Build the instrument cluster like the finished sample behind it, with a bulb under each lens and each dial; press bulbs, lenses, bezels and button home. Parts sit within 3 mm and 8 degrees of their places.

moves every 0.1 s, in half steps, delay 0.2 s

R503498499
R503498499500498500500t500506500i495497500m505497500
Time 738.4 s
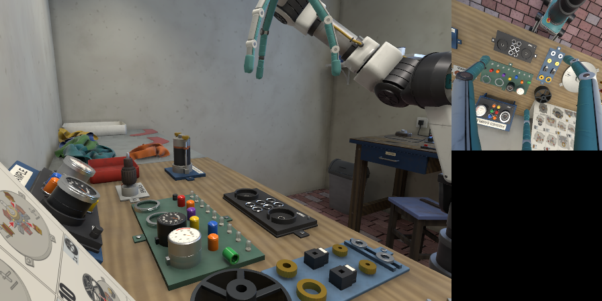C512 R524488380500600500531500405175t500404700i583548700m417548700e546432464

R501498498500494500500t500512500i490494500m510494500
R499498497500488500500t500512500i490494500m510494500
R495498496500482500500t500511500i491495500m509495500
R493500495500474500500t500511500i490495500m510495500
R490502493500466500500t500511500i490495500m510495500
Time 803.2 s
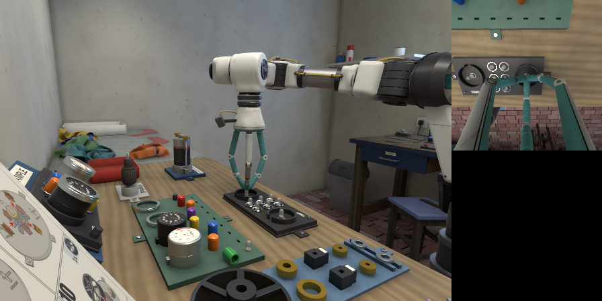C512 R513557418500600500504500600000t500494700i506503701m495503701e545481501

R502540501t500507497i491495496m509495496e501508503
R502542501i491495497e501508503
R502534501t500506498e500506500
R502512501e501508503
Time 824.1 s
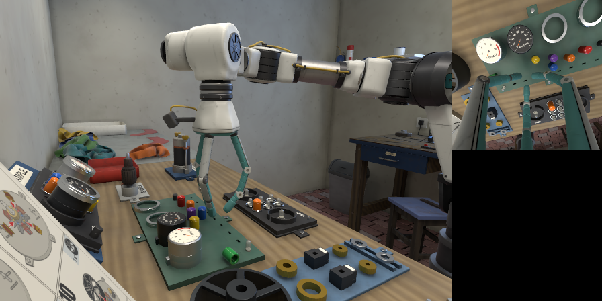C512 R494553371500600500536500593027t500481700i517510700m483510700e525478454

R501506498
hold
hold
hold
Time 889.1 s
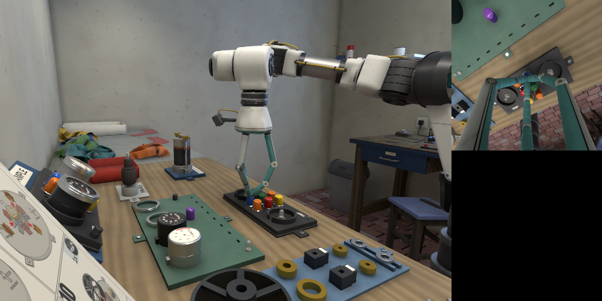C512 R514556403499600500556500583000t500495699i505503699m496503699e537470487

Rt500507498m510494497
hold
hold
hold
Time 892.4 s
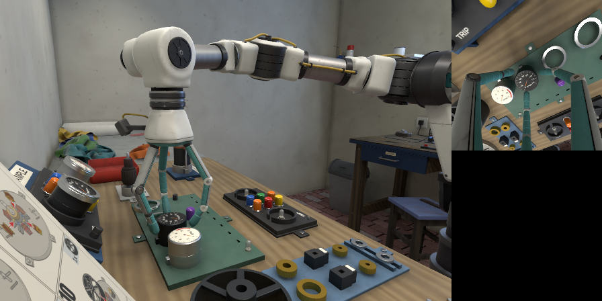C512 R474557365500600500556500583064t500461700i533520699m467519699e525476438

hold
hold
hold
Rt500503500i498498500m502499500
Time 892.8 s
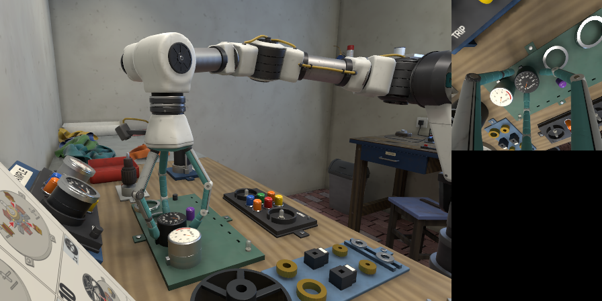C512 R474558365500600500556500583064t500461700i533520699m467519699e525476438

Rt500506500i496497500m504498500
hold
Rt500506500i496498500m504498500
Rt500506500i496498500m504498500
Rt500506500i496498500m504498500
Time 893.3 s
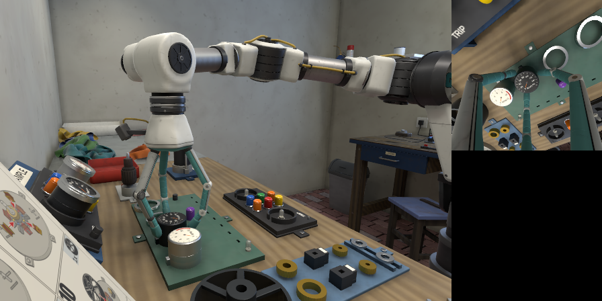C512 R474558365500600500556500583054t500467700i529517699m471517699e525476438

Rt500500499i500500501m504498500
Rt500507498i492495498m508495498
Rt500515496i482489495m517489495
Rt500522494i474485491m524485492
R503496499
R503488499
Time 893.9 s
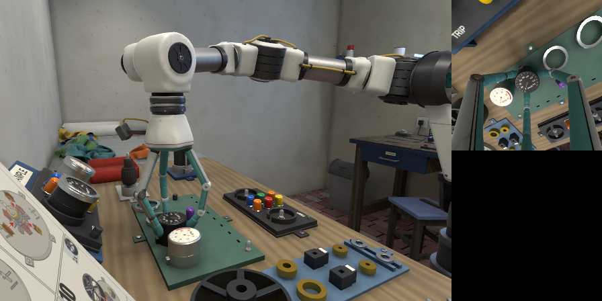C512 R474558365500600500556500583048t500471699i527516699m474516699e525476438

R506478501t500519495m524485492
R520470504i477484492
R540468513
R571468526
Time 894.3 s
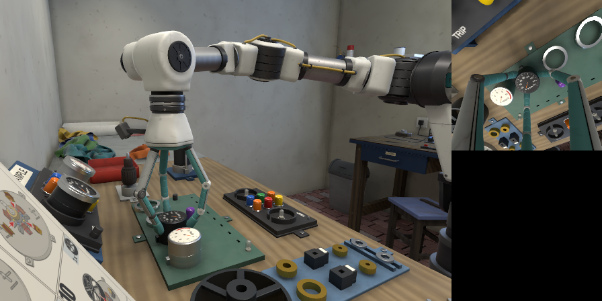C512 R474556365500600500556500583047t500472699i526516699m474516699e525475439

R598468540500502500500
R619470548e513468592
R627476550e517466588
R629482549
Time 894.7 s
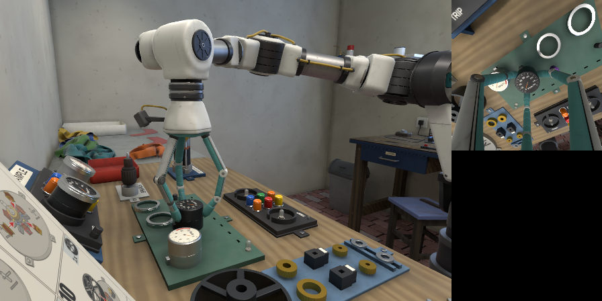C512 R487551370499600500557500582047t500472699i526516699m474516699e527469452

R629486549
R627490550
R623492548
R608498542
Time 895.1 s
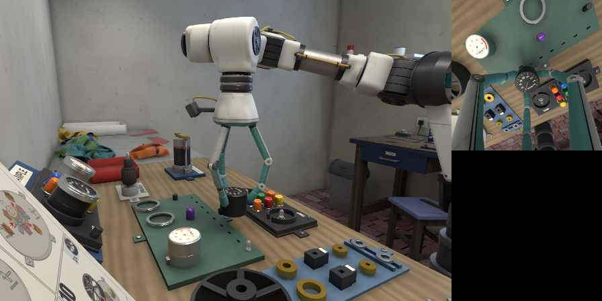C512 R508549378499600500557501582047t500472699i526516699m474516699e530465466

R590502534e515494541
R560508521
R538510512
R520510504
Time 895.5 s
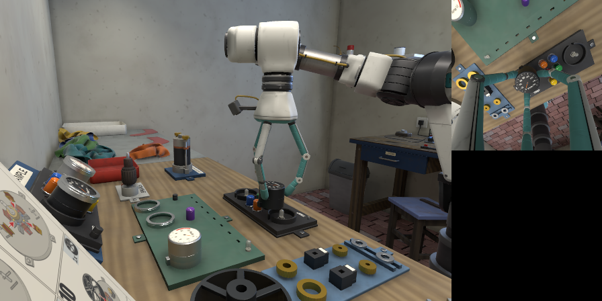C512 R526549385499600500557501582047t500472699i526516699m474516699e533463473

R508508501
R504506500
hold
hold
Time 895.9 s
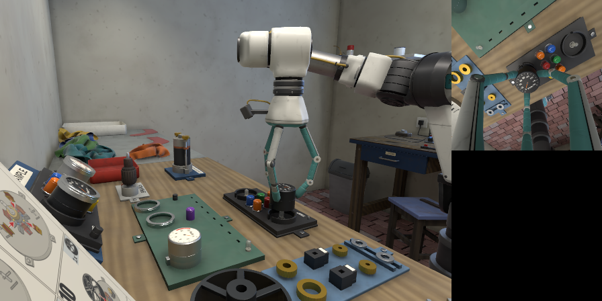C512 R530551387500600500557500582047t500472699i526516699m474516699e533464474

hold
R502504496500498500500
R502512496
R502522496
R501526498
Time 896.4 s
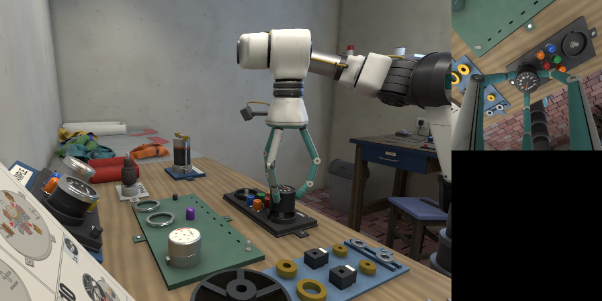C512 R530552386500600500557500582047t500472699i526516699m474516699e533465474

R503522499
R503516499
R503508499
R503504499
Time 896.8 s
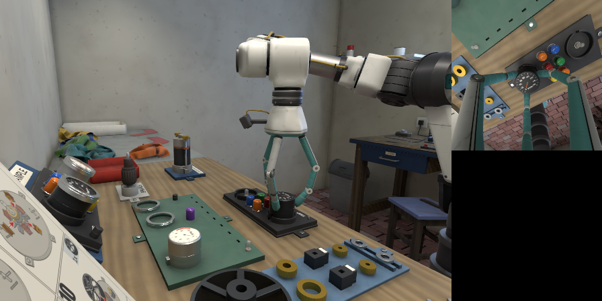C512 R529556386500600500556500583047t500472699i526516699m474516699e532467473

hold
hold
R503500499t500514497i482487494m518488494
Rt500505499i494496498m506496498
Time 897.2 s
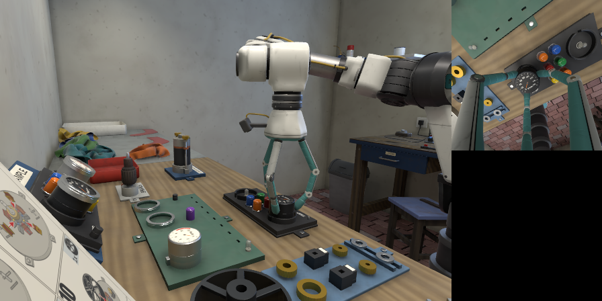C512 R529557386500600500556500583047t500471699i527516699m474516699e532467473

Rt500499500i500501500m499500500
Rt500499500i501501500m499501500
Rt500498500i501501500m499501500
Rt500498500i502501500m498501500
Rt500494500i505502500m495503500
Rt500494500i505502500
Rt500495500i503501500m496501500
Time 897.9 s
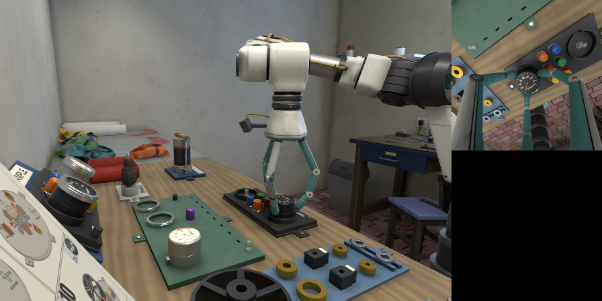C512 R529557386500600500556500583054t500468699i529518699m471517699e532467473

hold
R503496499
R503488499
R503476499
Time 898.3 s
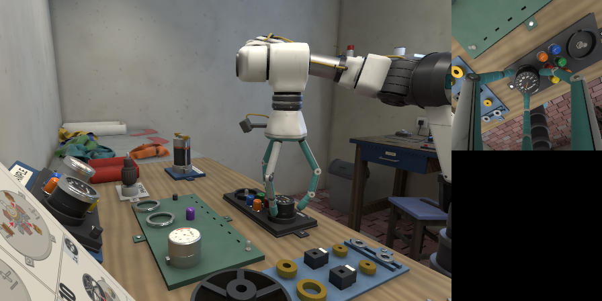C512 R529557386500600500556500583063t500462699i533519699m467519699e532467473

R500462496
R491452490
R468454469
R440464446e489486450
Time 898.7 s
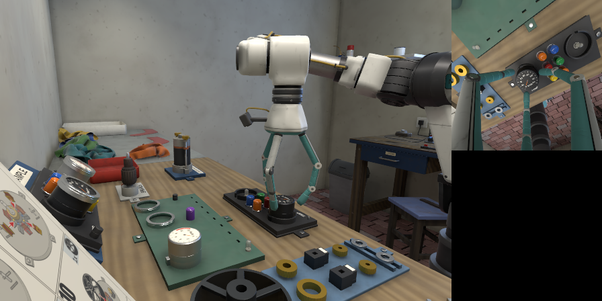C512 R529552386500600500556500583063t500462699i533519699m467519699e533465473

R419478431
R410486425
R410492425
R410494425
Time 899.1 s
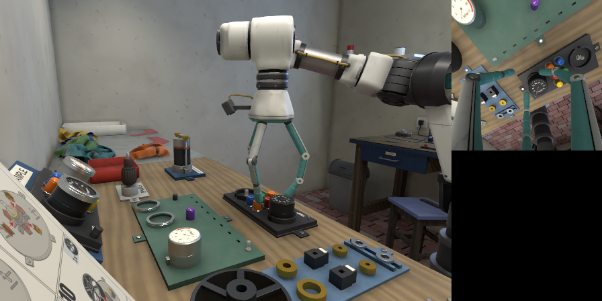C512 R516547376501600500556499583063t500462699i533519699m467519699e530463463

R410498425
R410500425
R410504425
R414506426
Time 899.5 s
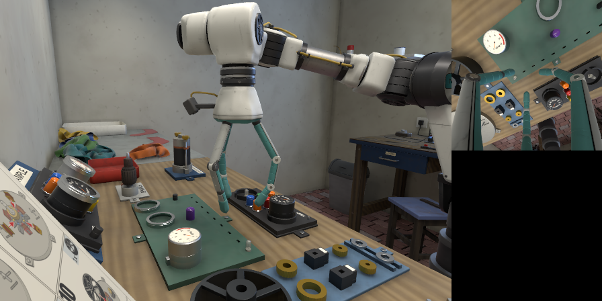C512 R500547363501600500556499583063t500462699i533519699m467519699e527466447

R425510435
R441510449
R460512466
R476512479
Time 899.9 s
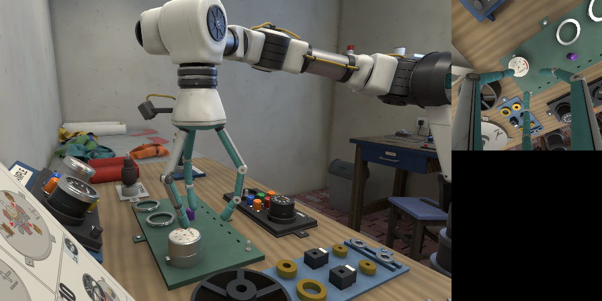C512 R486549352501600500556499583063t500462699i533519699m467519699e526471431

R489512489
R497508497499498502500
R503504499
hold
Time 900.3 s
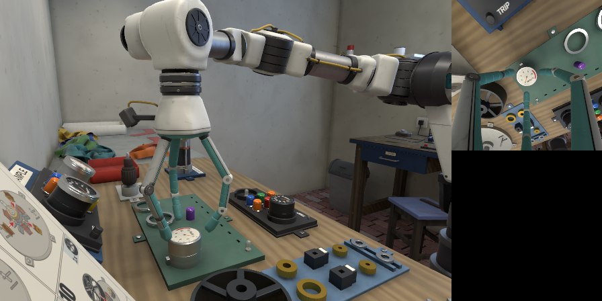C512 R483551349500600500556500583063t500462699i533519699m467519699e526473427

hold
R503498499
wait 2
R503506499
R503514499
R503526499
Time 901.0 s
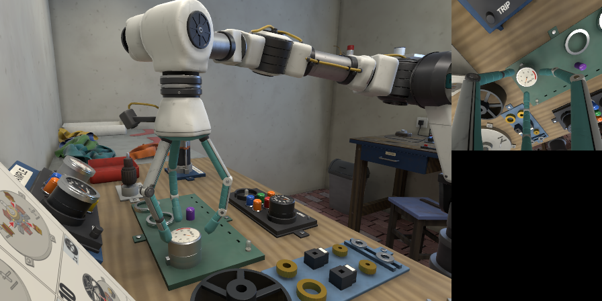C512 R483551349500600500556500583063t500462699i533519699m467519699e526473428

R503530499
R503528499
R503520499e500508496
R503512499
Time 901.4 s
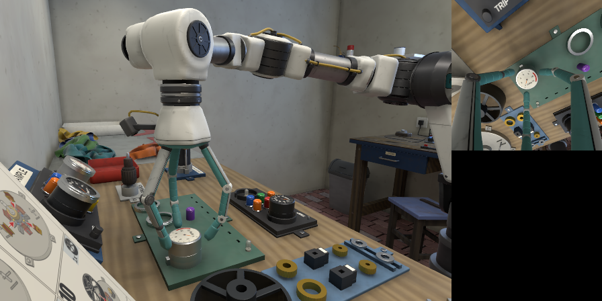C512 R483556349500600500556500583063t500462699i533519699m467519699e526476428

hold
R504502500
hold
hold
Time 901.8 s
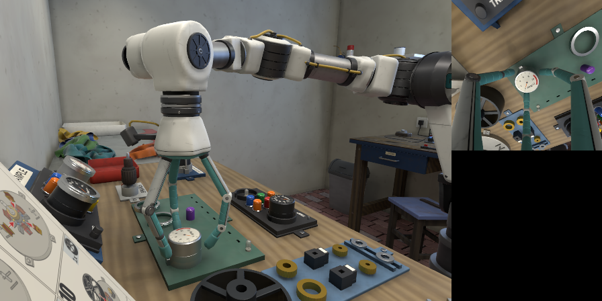C512 R483558349500600500556500583063t500462699i533519699m467519699e526476427

hold
Rt500502500i498499500m502499500
Rt500504500i496498500m504498500
hold
Rt500504500i496498500m504498500
Rt500504500i496497500m504498500
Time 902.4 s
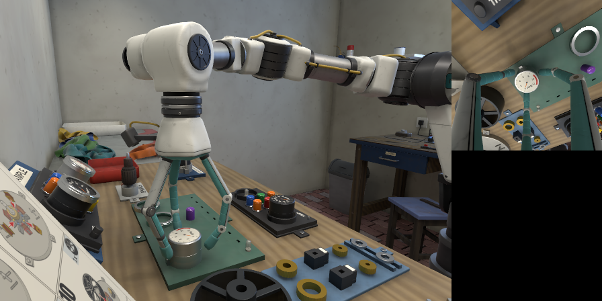C512 R483558349500600500556500583060t500464699i531518699m468518699e526476428

Rt500504500m504498500
Rt500504500i501500500m504498500
Rt500500501i500499500m500500501
Rt500507499i490494498m509495498
